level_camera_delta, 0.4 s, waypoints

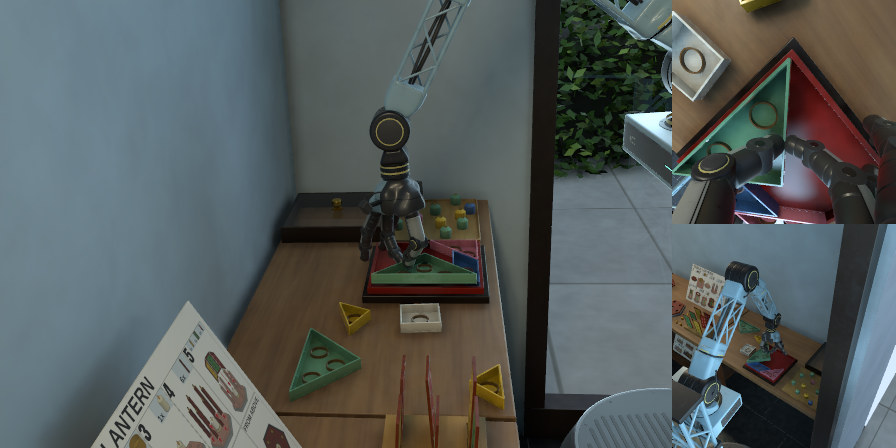R 99 683 1498, 6 100 -7, -61 9 79, 0, tips 0 -11 175, 30 95 176, 0 9 177, -30 105 172. Base. Camera 1551, -2 37 93, 100 6 0

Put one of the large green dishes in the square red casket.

R502509501500500501500t500519491i500500500m500471484r500503498 B500500500
